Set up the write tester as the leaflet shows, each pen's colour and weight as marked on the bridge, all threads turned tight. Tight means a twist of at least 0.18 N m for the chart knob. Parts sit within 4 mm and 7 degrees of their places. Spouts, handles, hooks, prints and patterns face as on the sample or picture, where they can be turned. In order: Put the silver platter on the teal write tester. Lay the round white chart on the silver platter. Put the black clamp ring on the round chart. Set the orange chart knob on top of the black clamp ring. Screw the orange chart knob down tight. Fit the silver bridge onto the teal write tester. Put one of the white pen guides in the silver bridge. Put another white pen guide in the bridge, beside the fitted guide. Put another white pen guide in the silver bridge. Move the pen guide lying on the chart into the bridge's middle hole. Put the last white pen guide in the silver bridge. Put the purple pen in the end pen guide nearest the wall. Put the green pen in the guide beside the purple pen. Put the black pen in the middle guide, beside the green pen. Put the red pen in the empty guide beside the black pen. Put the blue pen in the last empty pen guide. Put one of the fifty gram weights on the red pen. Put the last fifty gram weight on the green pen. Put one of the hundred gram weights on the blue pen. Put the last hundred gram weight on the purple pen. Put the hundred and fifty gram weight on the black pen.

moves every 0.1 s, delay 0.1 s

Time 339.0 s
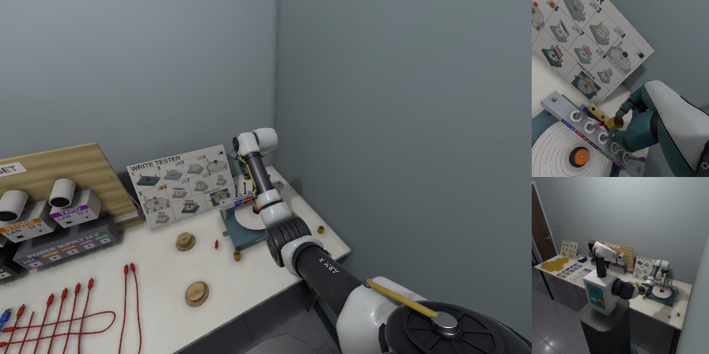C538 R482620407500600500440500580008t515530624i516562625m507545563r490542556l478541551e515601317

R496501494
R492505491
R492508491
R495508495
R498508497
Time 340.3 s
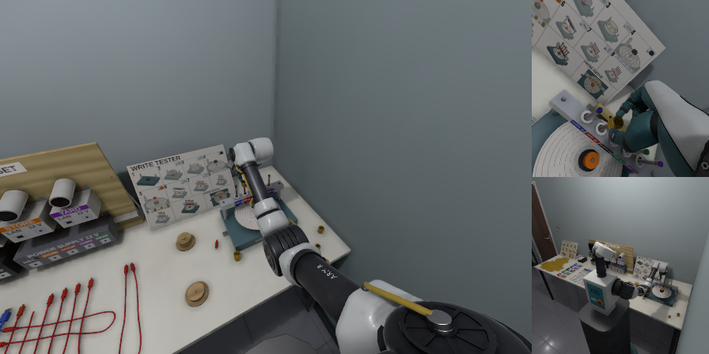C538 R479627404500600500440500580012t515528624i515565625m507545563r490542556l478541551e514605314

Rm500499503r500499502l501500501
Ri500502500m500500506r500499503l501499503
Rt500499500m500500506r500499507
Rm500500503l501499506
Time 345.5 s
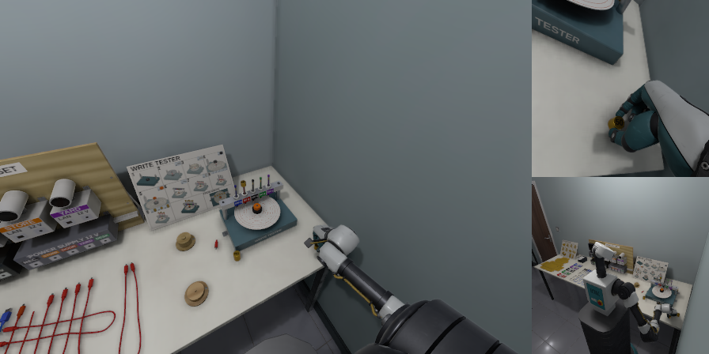C538 R554678363500600500488500599010t515529624i515564626m506544574r490540566l478539560e588620264

Rt501511497i502489497
Rt501511497i501491497m500500497r500500497
Rt501511497m500500497r500500497l500500498
R498492500i501491497m500500497l501500498
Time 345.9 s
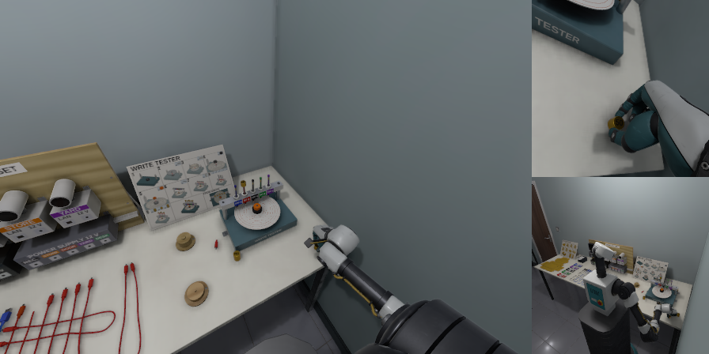C538 R554678363500600500488500599008t515530624i516562625m506544571r490540563l479539557e588620264

R497481501m500500497r500500497l501501498
R492468507m500500497r500500497l500501498
R483458516
R473454525m500500497r500501497l500500498
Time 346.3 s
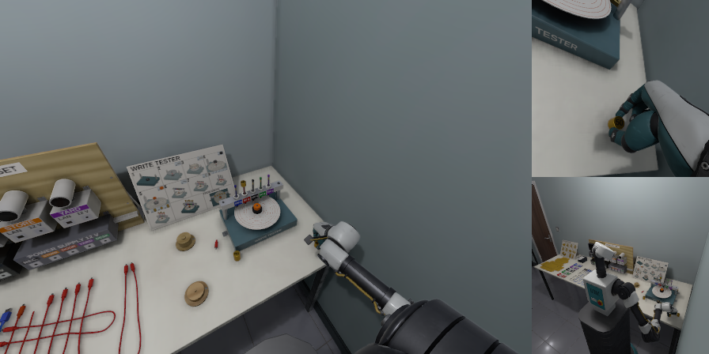C538 R553671364500600500488500599008t515530624i516562625m506544567r490540559l479540554e590618268

R466456530
R463459533m500500497l500501498
R462460534
R462461534m500501498r500501499
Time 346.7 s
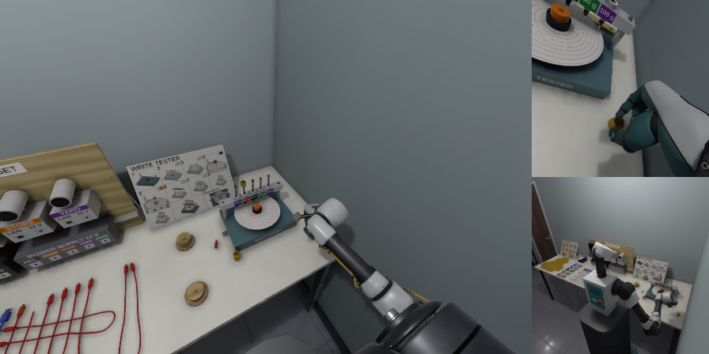C538 R541655376500600500488500599008t515530624i516562625m506544564r490541557l478541552e573624282

R463462533
R463461533
R463461533r499501499
R462460533
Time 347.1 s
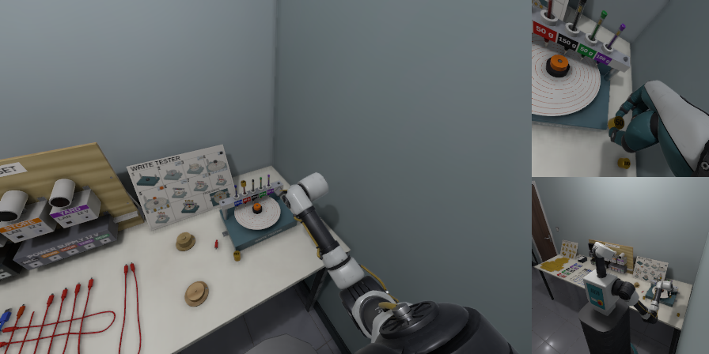C538 R527640389500600500488500599008t515530624i516562625m506545563r490542556l478541551e551624297

R462461533
R463460533
R463461532
R464463532
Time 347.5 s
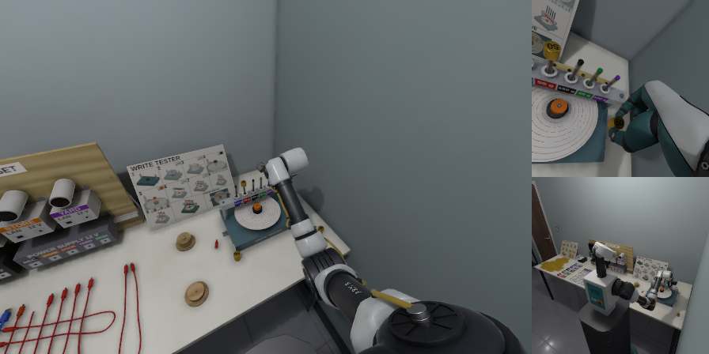C538 R513626402500600500488500599008t515530624i516562625m506545563r490543556l478541551e531613311

R465471530
R472483524
R482499515
R492507506
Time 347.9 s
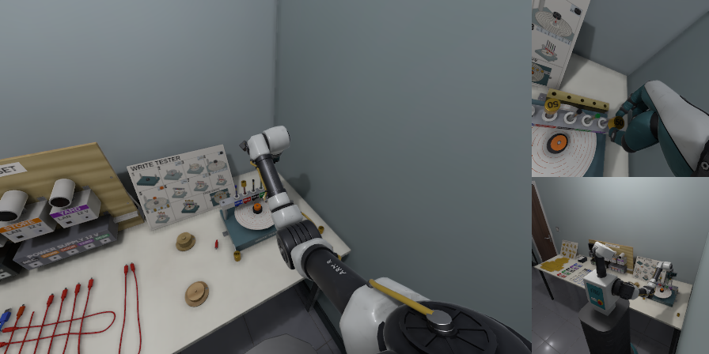C538 R502617413500600499488501599008t515530624i516562625m506545563r490543556l478541551e520602318

hold
R499500499
hold
hold
